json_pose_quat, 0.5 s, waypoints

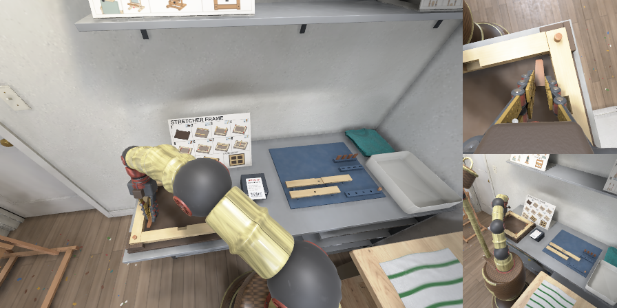R 363 536 876, -37 0 -93, 4 100 -2, 19. Base. Camera 54 200 1614, 66 -1 -75, -1 -100 1
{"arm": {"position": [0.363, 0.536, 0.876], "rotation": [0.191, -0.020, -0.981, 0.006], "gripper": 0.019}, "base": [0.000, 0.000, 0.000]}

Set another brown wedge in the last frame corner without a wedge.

{"arm": {"position": [0.364, 0.535, 0.862], "rotation": [0.190, -0.023, -0.982, 0.000], "gripper": 0.000}}
